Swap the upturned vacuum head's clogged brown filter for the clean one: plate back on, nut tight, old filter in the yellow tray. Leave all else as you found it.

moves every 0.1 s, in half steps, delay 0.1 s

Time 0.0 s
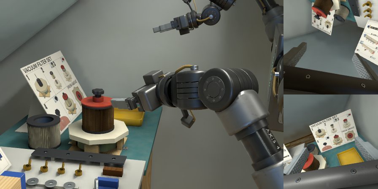C518 R517542599408533521526511596110e606479626 L495564453443527578427528437110e566587367

hold
B505500503
B518500511
B534501521
B545501529
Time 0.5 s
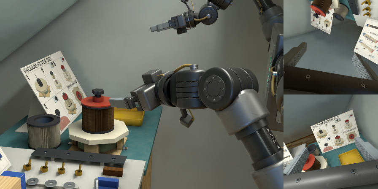C518 R508541597407532518522511597110e595479627 L491563451441527576429528435110e563587367

L489506501 B548501530
B543501527
R505496497 B531501520
R513492498 B516500510
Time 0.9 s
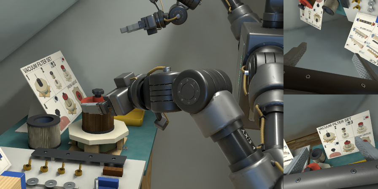C518 R479542592406533510514511598110e567479629 L476564445435527571435528429110e557587368

hold
hold
hold
L497502500
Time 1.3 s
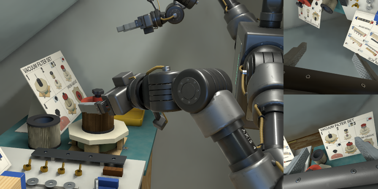C518 R481542592406533510514511598110e566479629 L477563445435527571435528429110e556587368

hold
hold
hold
L502498501
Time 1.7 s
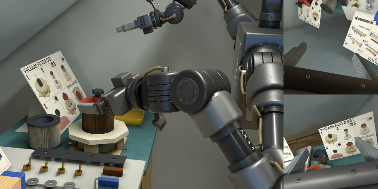C518 R481542592406533510514511598110e566479629 L477564445435527571435528429110e556587368

hold
hold
R502512504500502494460 L499506520496506502460
R506524508498504487460e492512509 L497514543492514503460
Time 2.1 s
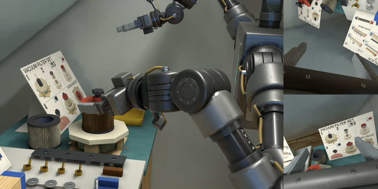C518 R481543592406534510515510598110e566479629 L476564446436528571434527430106e556586367

R508542512497506479460e484520515 L494524571488524505460
R508554518497508473460 L491528590483530507470
R508556518497508473470 L491530593481530510500
R510552516495508475500 L495528583481528510500e429470518
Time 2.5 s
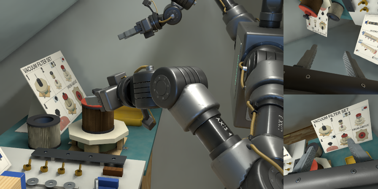C518 R482552595414549514521510597063e563483631 L475569463448533579421516441062e546576367

R511548515495508475500 L495526583480528511500e410510543
R512552516498510472500 L494526593477532514500e387530572
R514560517498510469500 L490528603471536518500
R513564519496510468500 L489528607467538519500
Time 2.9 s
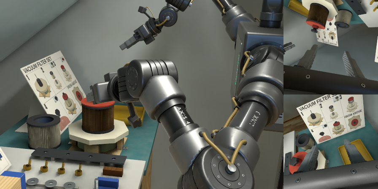C518 R485563598426565518529507595062e560485631 L473575481462542582409500459062e525580380

R514562520496512468500e475530510 L489526610465538520500e380480605
R517560520495512469500e471536512 L489524610462538523500e388448599
R517554517495510472500e474530509 L489522607459538523500e395420600
R512542513498508477500e480520501 L489520604455538522500e406400612
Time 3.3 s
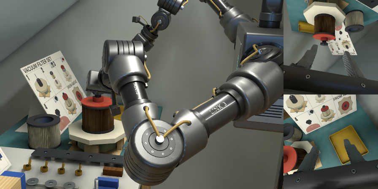C518 R488577603445581521538502592062e554491633 L470581506478562576403475492062e501571401

R508528509500506484500e486512498 L488520603450538521500e413384625
R505514504499502492500e493506499 L485516603446540519500e425366644
L486512602442538516500e445348664
R502500501 L487506597438538510500e471342686
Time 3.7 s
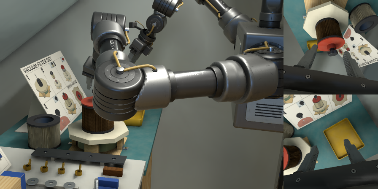C518 R489580603450584522540500592062e553492633 L468584525487582556409468526062e486545430

L487502592435536505500e502342708
L486498578438530499500e534360715
L489496565443524496500e564390717
L492494552454518492500e580426704
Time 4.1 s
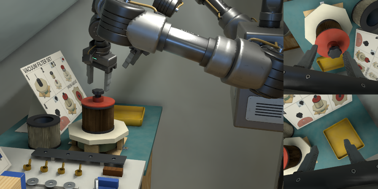C518 R489580604450584521540500592062e552492633 L465585541496598517419486557062e491517473

L494492540463512491500e590468692
L496490526478506494500
L498494514
L499500502
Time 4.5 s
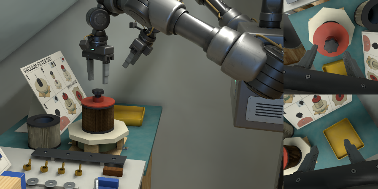C518 R489580604450584521540500592062e553492633 L464583547500600500422500562062e504513500

hold
hold
hold
hold
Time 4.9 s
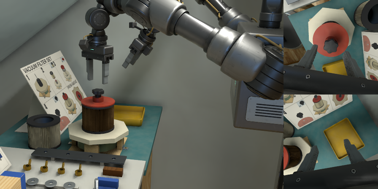C518 R489580604450584521539500592062e553492633 L464583547500600500422500562062e504513500

R502500501 L502502501
hold
hold
R499500502
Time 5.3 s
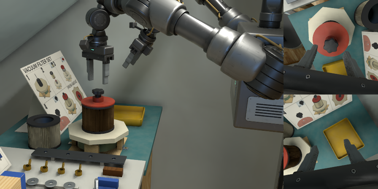C518 R489580604450584521539500592062e553493633 L464583547500600500422500562062e504513500

hold
R500500500
L500506500500500500496
L500524500e491504489
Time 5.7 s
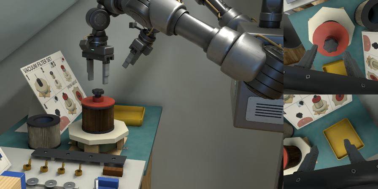C518 R489580604450584521539500592062e553493633 L464583547500600500422500562062e504514500

L502540501e488506484
L499546502e489508485
L499544502502502501500e488510487
L500536500e488510490
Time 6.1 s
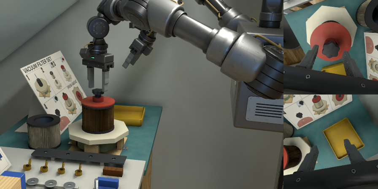C518 R489580604450584521539500592062e553493633 L464592547500600500422500563058e502515498

L503526500e491508492
hold
L500504500
hold
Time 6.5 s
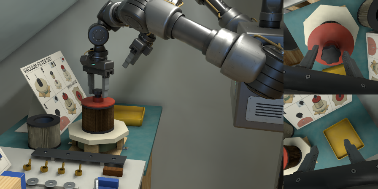C518 R489580604450584521539500592062e553493633 L464596548500600500422500563058e501516497

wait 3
L500498500
L498498499
L500498497
L500498497
hold
hold
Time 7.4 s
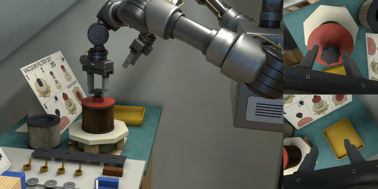C518 R489580604450584521539500592062e553493633 L464595547500600500422500563058e501516496

L500500500500500500460
L500500500500500500460
L500500500500500500460
L500500500500500500460
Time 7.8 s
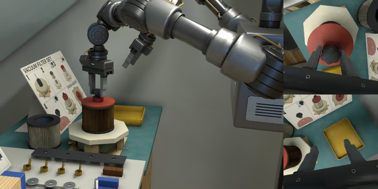C518 R489580604450584521539500592062e553493633 L464596547500600500422500563036e501516496

L500500500500500500490
L500500500500500500490
L500500500500498500490
L500500500500476500500e503496503
L500500500500448500500
L500500500500416500500e500500503
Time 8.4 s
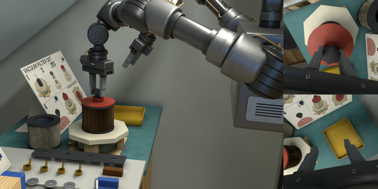C518 R489580604450584521539500592062e553493633 L464596547500600500417500555035e501516496

L500500500500394500500
L500500500500384500500e500500503
L499500502500382500500e505496504
L499500502500382500500e503498505
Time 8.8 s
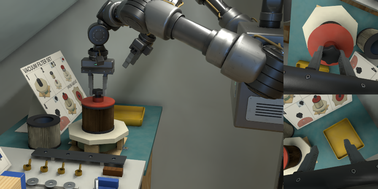C518 R489580604450584521540500592062e553493633 L464595547500600500401500484035e501516497

L499500502500382500500e502502504
L499500502500382500500e502500504
L497500500500382500500e500502503
L497500500500382500500e500502503
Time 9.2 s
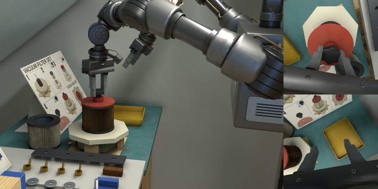C518 R489580604450584521539500592062e553492633 L464595547500600500446499416035e501516497

L497500500500384500500e502500501
L497500500500382500500e503498503
L497500500500382500500e502500501
L497500500500382500500e500502497
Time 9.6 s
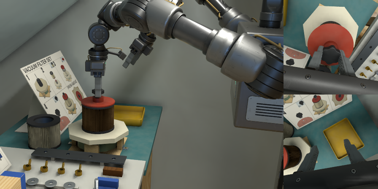C518 R489580604450584521540500592062e553493633 L464595547500600499525499403035e501516497

L497502500500382500500e500502500
L498502499500382500500e498502499
L498502499500382500500e498500496
L498502499500382500500e500498497
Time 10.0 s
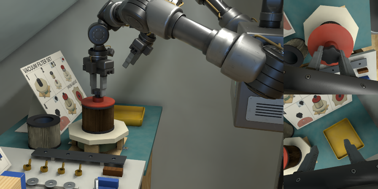C518 R489580604450584521540500592062e553492633 L464595548500600500589500454035e501516498

L498502499500382500500e500500497
L498502499500382500500e498502496
L498502499500384500500e498500493
L500502497500382500500e497500495
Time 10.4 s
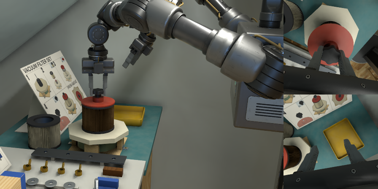C518 R489580604450584521539500592062e553493633 L464595548500600500594500535035e501516497

L501502498500384500500e497502495
L501502498500396500500
L501502498500418500500
L501502498500448500500e497506500
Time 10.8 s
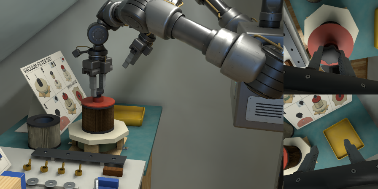C518 R489580604450584521539500592062e553493633 L464595548500600500537500593035e500518497

hold
hold
hold
L503502500500500500519
hold
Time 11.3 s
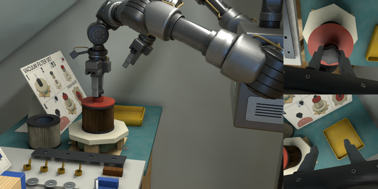C518 R489580604450584521539500592062e553493633 L464595547500600500527500596035e501518497

hold
hold
L500500500
hold
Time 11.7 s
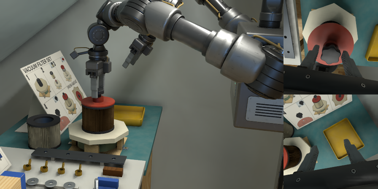C518 R489580604450584521539500592062e553493633 L464596547500600500528500596054e500518497

L500500500500514500500
L500500500500546500500
L500498500500580500500
L500498500500602500500
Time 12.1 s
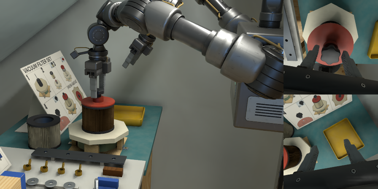C518 R489580604450584521539500592062e553493633 L464596548500600500547500588054e501516497

L500498500502614501500
L500500500500616500500
L498500499500618500500
L500500500500616500500e506490500
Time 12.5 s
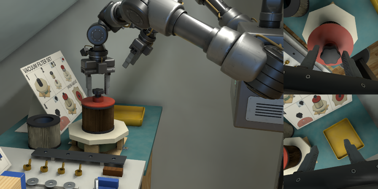C518 R489580604450584521539500592062e553493633 L464596548500600500596500528054e503512497

L500498500502616501500e498498499
L500500500500618500500
L498500499500616500500e502498501
L500500500500616500500e500502500
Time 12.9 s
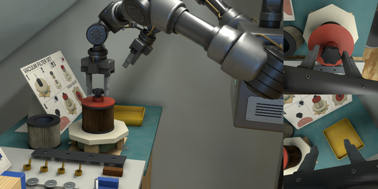C518 R489580604450584521539500592062e553493633 L464596548500600500585499447054e504511498

L500500500500618500500e498504499
L500500500500618500500e500502500
L502500501500618500500e502500501
L502500501500616500500e501500498
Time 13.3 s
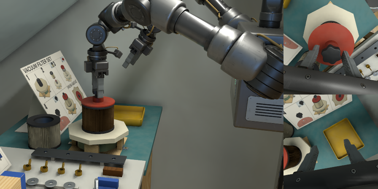C518 R489580604450584521539500592062e553493633 L464596548500600500518500402054e504512498

L500498500502618501500e498500499
L500498500502618501500e498498499
L500500500500618500500e502498501
L500500500500618500500e500500500
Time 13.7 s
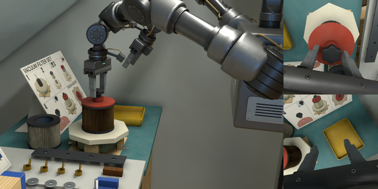C518 R489580604450584521539500592062e553493633 L464595548500600500439500421054e504511498

L500500500500618500500e498502499
L500500500500618500500e500500500
L500500500500618500500e500500500
L500500500500618500500e500500500
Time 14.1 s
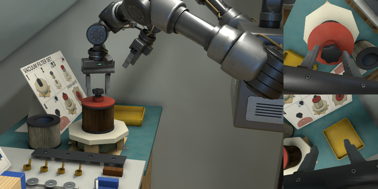C518 R489580604450584521540500592062e553493633 L464596548500600500400500492054e504511498

L500500500500614500500e500498500
L500500500500602500500e501498498
L500500500500582500500
L500500500500544500500
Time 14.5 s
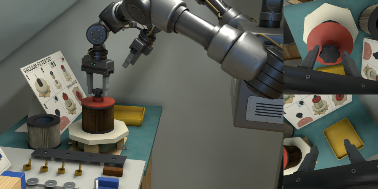C518 R489580604450584521539500592062e553493633 L464596548500600500423500564054e504511498

hold
hold
L500500500500500500460
L500500500500500500460
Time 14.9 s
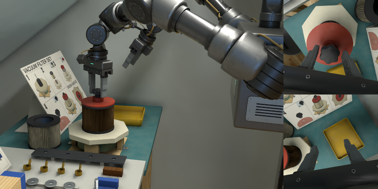C518 R489580604450584521539500592062e553493633 L464596548500600500431500572054e504510498

L501498498500500500460
L499498502502500501462
L497498503502496501500
L497498503502470501500
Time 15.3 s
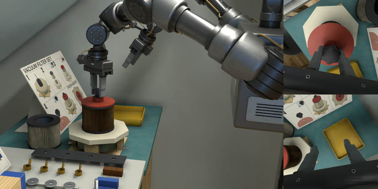C518 R489580604450584521539500592062e553493633 L464596547500600500431500572035e504510497

L497498503502436501500
L497498503502408501500
L497498503502392501500
L497498503502382501500
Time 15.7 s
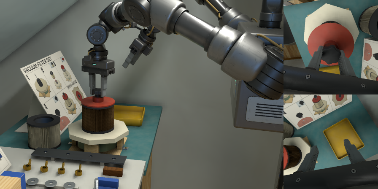C518 R489580604450584521539500592062e553493633 L464596547500600500405500533035e502514497

L497498503500380500500
L499498502500380500500e496510502
L499498502500382500500e500500500
L499498502500380500500e501496498
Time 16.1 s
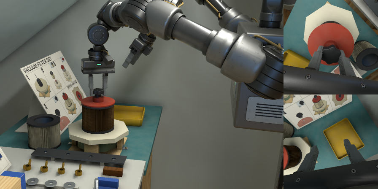C518 R489579604450584521539500592062e553492633 L464596547500600500412500452035e501517498

L499498502500380500500e502498501
L499498502500382500500e500500500
L499498502500380500500e500500500
L499498502500380500500e500500500
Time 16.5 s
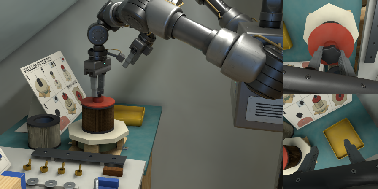C518 R489580604450584521539500592062e553493633 L464596547500600500477500403035e501517497

L499498502500382500500e502498501
L499498502500382500500e502498501
L499498502500380500500e500500503
L499498502500380500500e500500503
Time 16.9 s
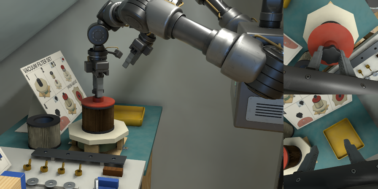C518 R489580604450584521539500592062e553493633 L464596547500600500565500424035e501517497

L499498502500382500500e502498501
L499498502500382500500e502500504
L499498502500382500500e502500501
L499498502500382500500e502498501
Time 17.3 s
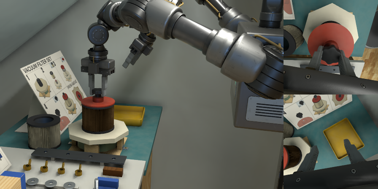C518 R489580604450584521539500592062e553493633 L464595547500600500599500487035e501517497

L499498502500380500500e502498501
L499498502500380500500e502500501
L499498502501382498500e499502502
L499498502501390498500e500498500
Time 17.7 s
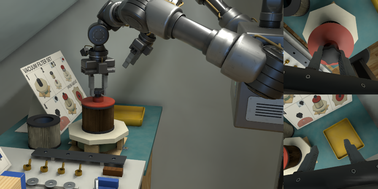C518 R489580604450584521539500592062e553493633 L464595547500600500569500572035e501517497

L499498502500402500500
L499498502500434500500
hold
hold
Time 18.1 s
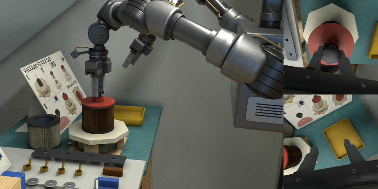C518 R489580604450584521540500592062e553493633 L464595547500600500529500596035e501518497

hold
L499498502500498500519
hold
hold
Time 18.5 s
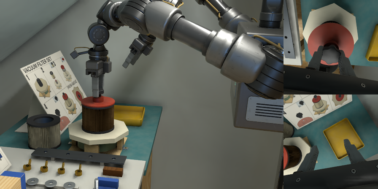C518 R489580604450584521540500592062e553493633 L464595548500600500528500596049e501518497

hold
L500500497500514500500
L500500497500546500500
L500500500500580500500
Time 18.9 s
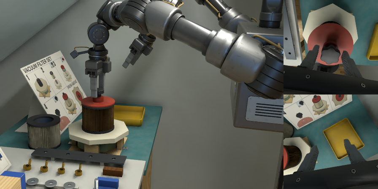C518 R489580604450584521540500592062e553493633 L464595547500600500547500588054e501517497

L502500501501602498500
L500498500500612500500e513470498
L501498498500616500500
L501498498500618500500e508482497
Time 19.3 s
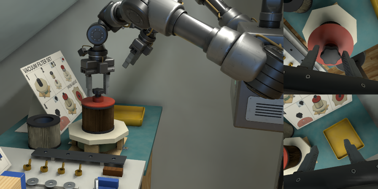C518 R489580604450584521540500592062e553493633 L464595547500600500596500527054e503512497

L500500500500618500500e501498498
L498500499500616500500e500500500
L500500500500618500500e500500497
L501500498500616500500e498500499
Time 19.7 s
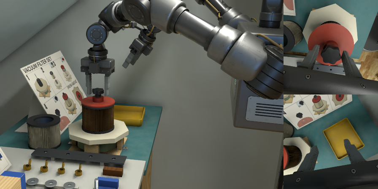C518 R489580604450584521539500592062e553493633 L464595547500600500590500457054e503511497

L501500498500618500500e498502499
L500500500500616500500e500502500
L500500500500618500500e502498501
L500500500500616500500e503496500
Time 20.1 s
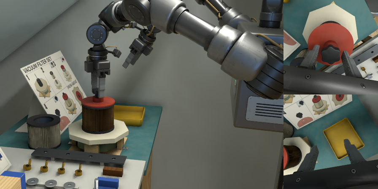C518 R489580604450584521539500592062e553493633 L464595547500600500518500402054e503511497

L500498500500618500500e501498498
L502500501500618500500e500502497
L500500500500616500500e500500497
L500500500500616500500e500500497
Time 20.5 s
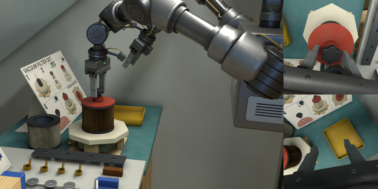C518 R489580604450584521539500592062e553493633 L464595547500600500447500415054e504511497

L500498500500616500500e500500497
L500500500500618500500e500498497
L501500498500618500500e500498497
L501500498500618500500e500498497
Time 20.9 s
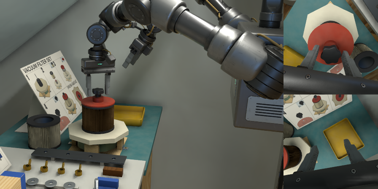C518 R489580604450584521539500592062e553493633 L464595547500600500400500492054e504511497

L500500500500616500500e500500500
L500498500500614500500e498500499
L500500500500604500500
L500500500500580500500
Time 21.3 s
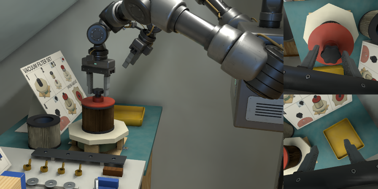C518 R489580604450584521540500592062e553492633 L464595547500600500418500558054e504510497

L500500500500544500500
Le498504499
hold
R500500500
